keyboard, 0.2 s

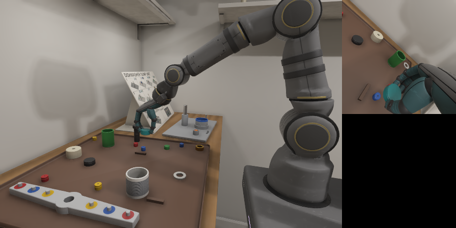R -81 205 621, 0 100 0, -89 0 45, 27, tips 13 18 104, 20 59 105, 5 56 105. Base. Camera 283, 1 23 97, 100 -3 0

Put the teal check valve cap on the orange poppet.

> d38 r1 w30 x15
